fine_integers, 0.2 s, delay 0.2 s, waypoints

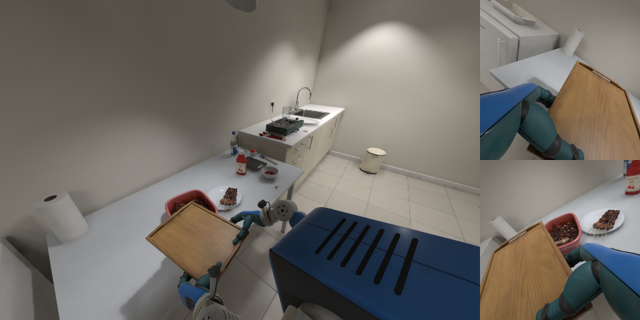R 426 -340 955, 19 86 -47, 86 -38 -35, 85, tips 15 -3 125, 21 97 125, 4 96 125. L 395 -191 955, 51 -72 -47, -64 -69 35, 83, tips 15 3 124, 20 -96 125, 4 -93 125. Base. Head -46 29. Camera 116 -65 1494, 61 -63 -48, -72 -70 0
42586,-33964,95508,-19321,-9899,-8239,8489,1489,-315,12455,2073,9701,12548,416,9649,12524,39460,-19128,95456,21696,-6014,10492,8251,1496,303,12407,1978,-9555,12517,426,-9341,12522,0,0,0,-8001,4985

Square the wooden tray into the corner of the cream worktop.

42527,-33864,95606,-19252,-10068,-8296,7916,1441,146,12516,2149,9310,12633,416,9449,12524,39419,-19271,95609,21650,-6111,10512,8027,1484,256,12450,2121,-9219,12550,428,-9214,12523,1527,-9864,-16,-7901,5029
